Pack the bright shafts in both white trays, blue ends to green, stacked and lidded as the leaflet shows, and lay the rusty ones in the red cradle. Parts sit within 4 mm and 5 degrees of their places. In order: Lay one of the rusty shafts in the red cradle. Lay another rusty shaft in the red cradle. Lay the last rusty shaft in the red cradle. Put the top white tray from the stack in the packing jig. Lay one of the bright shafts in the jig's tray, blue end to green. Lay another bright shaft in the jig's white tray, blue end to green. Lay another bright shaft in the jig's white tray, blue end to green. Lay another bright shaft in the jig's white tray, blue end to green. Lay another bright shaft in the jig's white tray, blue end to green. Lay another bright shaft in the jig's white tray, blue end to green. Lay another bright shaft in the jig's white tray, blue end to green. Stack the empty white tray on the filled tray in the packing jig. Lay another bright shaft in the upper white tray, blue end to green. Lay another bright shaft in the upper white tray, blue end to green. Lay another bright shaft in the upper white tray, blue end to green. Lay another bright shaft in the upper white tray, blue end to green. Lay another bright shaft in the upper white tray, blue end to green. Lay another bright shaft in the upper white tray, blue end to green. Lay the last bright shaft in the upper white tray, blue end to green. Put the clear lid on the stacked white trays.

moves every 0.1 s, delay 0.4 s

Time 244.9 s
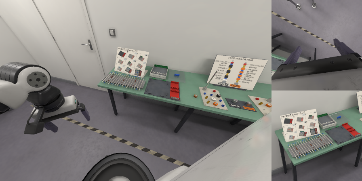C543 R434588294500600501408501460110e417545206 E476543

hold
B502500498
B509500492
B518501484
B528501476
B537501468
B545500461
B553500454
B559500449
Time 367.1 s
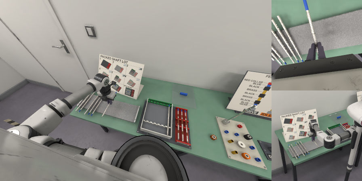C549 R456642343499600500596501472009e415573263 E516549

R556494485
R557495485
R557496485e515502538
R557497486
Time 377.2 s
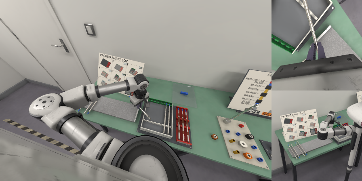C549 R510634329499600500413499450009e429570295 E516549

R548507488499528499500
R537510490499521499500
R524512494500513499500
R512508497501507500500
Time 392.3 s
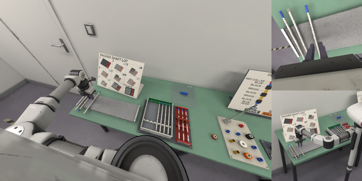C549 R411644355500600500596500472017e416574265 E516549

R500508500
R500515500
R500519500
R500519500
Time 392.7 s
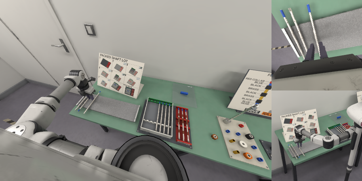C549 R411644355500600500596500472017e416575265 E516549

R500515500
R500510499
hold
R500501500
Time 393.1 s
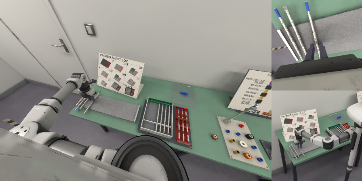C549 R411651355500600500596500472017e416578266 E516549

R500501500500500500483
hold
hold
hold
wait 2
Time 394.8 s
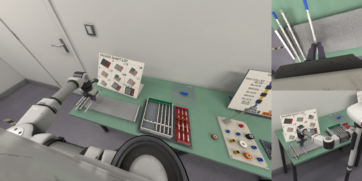C549 R421644352500600500596501472009e415572262 E516549

R553493487
R553494486
R554494486
R553494486
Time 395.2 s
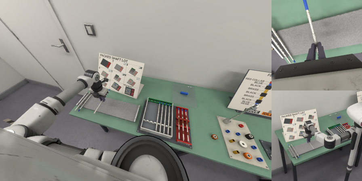C549 R442639347499600500596501472009e415570262 E516549

R553495487
R553496487
R554497487
R553498486
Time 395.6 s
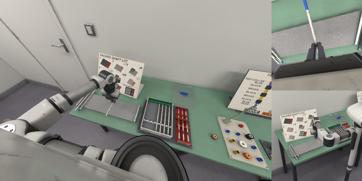C549 R464636341500600500596500472009e416568267 E516549

R553499486e513503534
R553499487
R553500487
R553501487
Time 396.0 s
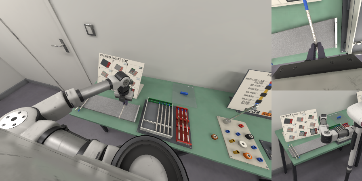C549 R486635336500600500596500472009e420566278 E516549

R552503486
R551505487
R547508488
R536511491
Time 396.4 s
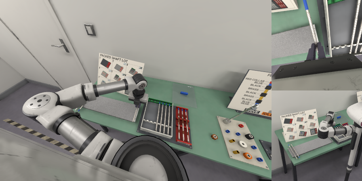C549 R508635330500600500596500472009e429566295 E516549

R523512494
R511507497
hold
R500500500
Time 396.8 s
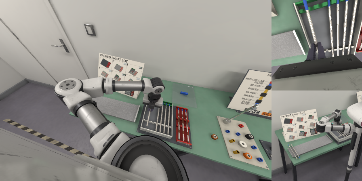C549 R529638325500600500596500472009e442568310 E516549

hold
R500501500
R500505500
R500511500
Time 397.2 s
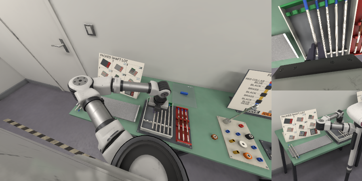C549 R533640324500600499596500472009e444569313 E516549

R500514500
R500514500
R500511500
R499508500501500500510
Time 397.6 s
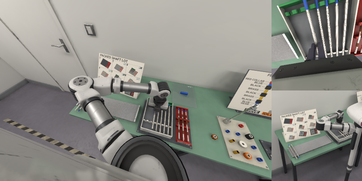C549 R533643324500600499596500472009e444570313 E516549

R500504500501500500505
R500501500500500500500
hold
hold
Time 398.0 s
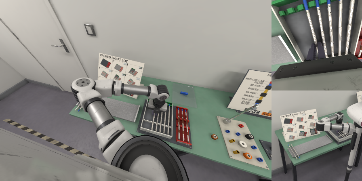C549 R533648324500600500596500472009e444573313 E516549

hold
hold
hold
R499490500500500500503
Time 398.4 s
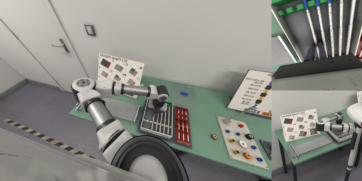C549 R533648324500600500596500472014e444573313 E516549

R495479501
R480475505e483489482
R464478510
R453484513
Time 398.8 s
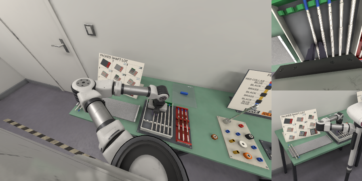C549 R533647324500600500596500472014e444572313 E516549

R449489513
R447493514
R446495514
R446496514
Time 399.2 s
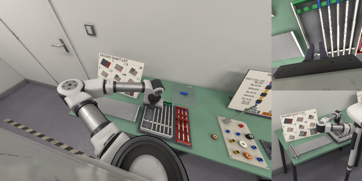C549 R520637327500600500596500472017e434567302 E516549

R447497514e482503462
R447498515
R447499515
R446500515
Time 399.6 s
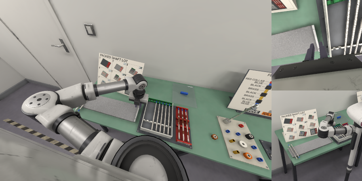C549 R498635333500600500596500472017e423565284 E516549

R446500514
R446500514
R447501514
R447502515
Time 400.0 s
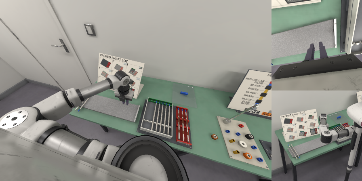C549 R476634339500600500596500472017e417566271 E516549

R446503515
R446503514
R446504514e499508498
R447504515
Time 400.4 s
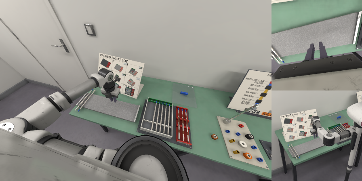C549 R454635345500600500596500472017e416567263 E516549

R447505515
R447506515
R447508514
R449510514
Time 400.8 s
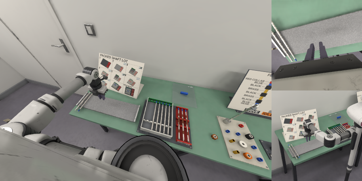C549 R431636351501600500596499472017e415570262 E516549

R453512513
R464513510
R477513507
R489509504
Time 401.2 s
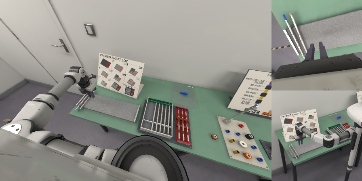C549 R410639357501600500596499472017e416572267 E516549

hold
hold
hold
R501507500
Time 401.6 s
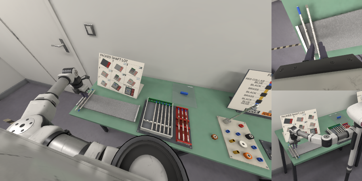C549 R399644359501600500596499472017e417576272 E516549

R501515500
R501521500
R500520500
R500515501500501500500
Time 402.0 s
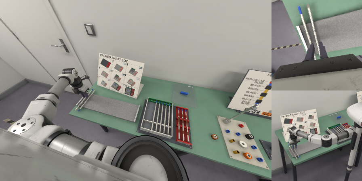C549 R399645360500600500596500472017e417576272 E516549

R500509501
hold
R500502499
R500500500500500500483
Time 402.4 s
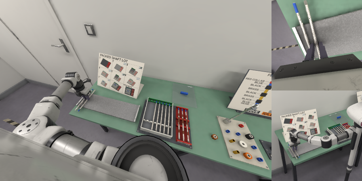C549 R399653360500600500596500472017e418580272 E516549

R500500500
hold
hold
hold
hold
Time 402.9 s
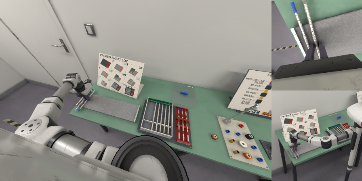C549 R399654360500600500596500471017e418580272 E516549

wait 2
R502489499
R507478498500501500500
R521473494500508500500
R537475490500517500500
R549480487500525500500
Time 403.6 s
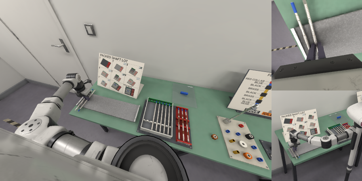C549 R399654360500600500596500471009e418580272 E516549

R553484486499530500500e497491486
R554488485499534499500e498494489
R554490485499537499500e499496493
R553491486499539499500
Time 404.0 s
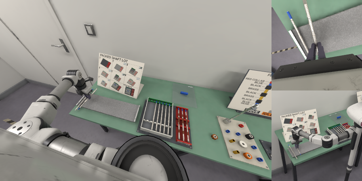C549 R410644357499600501590501456009e416573266 E516549

R552493486499539499500
R550494487500539499500
R548495487500540499500
R547495488499540499500
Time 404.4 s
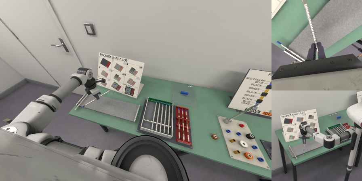C549 R432638351499600500559500419009e415570262 E516549

R546496488499539500500
R545497488500539500500
R545497488500539499500
R546497488499539499500
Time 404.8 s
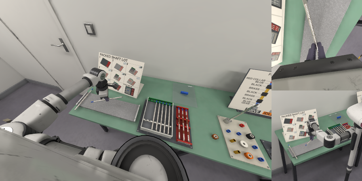C549 R452635345500600500506500400009e416568263 E516549

R547498488499539499500
R547498487500539500500
R548499487500539500500
R550499487500539500500
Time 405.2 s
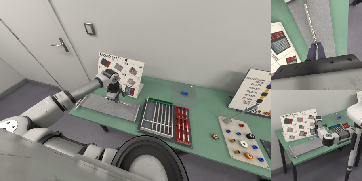C549 R470634340500600500452500412009e417567269 E516549

R552500486499539499500e515504536
R553501486499537499500e518505539
R554503486500535499500e523505542
R553506486500531500500e529506545
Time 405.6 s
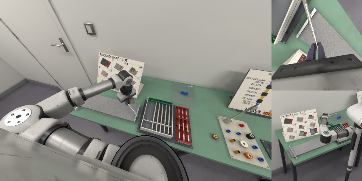C549 R490633335499600500412500452009e421567281 E516549

R550508486500527500500
R538510490500520500500
R525511493500513499500
R512508497500506499500
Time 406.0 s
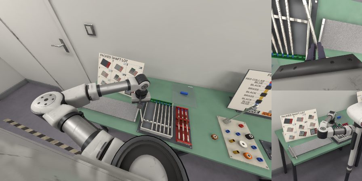C549 R512635329500600500400500502009e430570298 E516549

R504503499
hold
hold
R500505499
